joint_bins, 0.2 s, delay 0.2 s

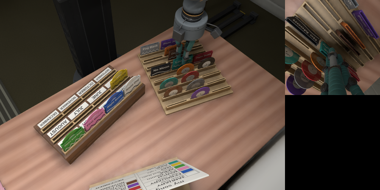R joints -35 36 54 113 -3 16 101, 528 79 63, -1 0 -100, -95 31 1, 14. Torso joints 858. Base. Camera 922 -416 764, -43 33 -84, 61 79 0

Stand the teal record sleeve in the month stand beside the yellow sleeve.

136 126 101 135 120 151 109 21 128 128 128 128
